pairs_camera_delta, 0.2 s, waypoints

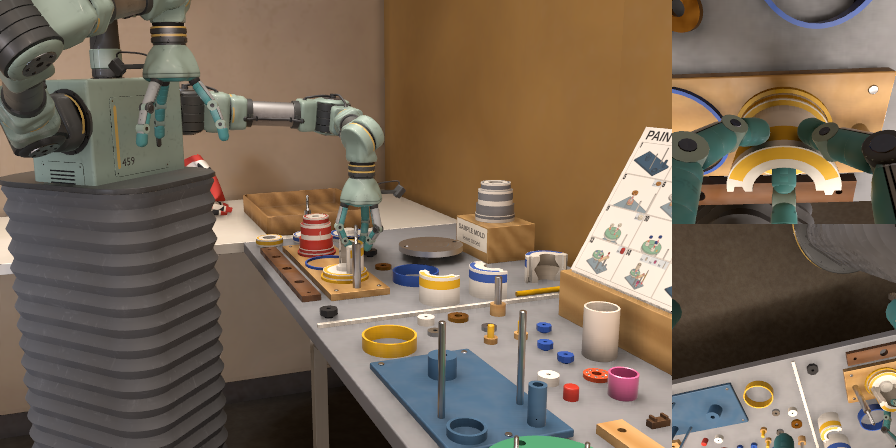R -275 -154 1230, 2 98 21, 46 -20 86, 142, tips 0 -82 147, 71 41 147, -71 41 147. L 55 43 1606, -1 98 20, 71 15 -69, 24, tips 0 20 146, 17 -10 146, -18 -11 147. Base. Camera 473, -2 -98 -21

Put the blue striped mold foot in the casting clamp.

R: position x=+0 y=+0 z=+1 rotation rx=+0.0 ry=+0.0 rz=-0.1 index index_x=+0 index_y=+0 index_z=+0 | L: position x=+0 y=-31 z=-6 grip=-1 thumb thumb_x=+0 thumb_y=-1 thumb_z=+0 index index_x=+0 index_y=+0 index_z=+0 middle middle_x=+0 middle_y=+0 middle_z=+0 | base forward=+0 left=+0 turn_left=+0.0
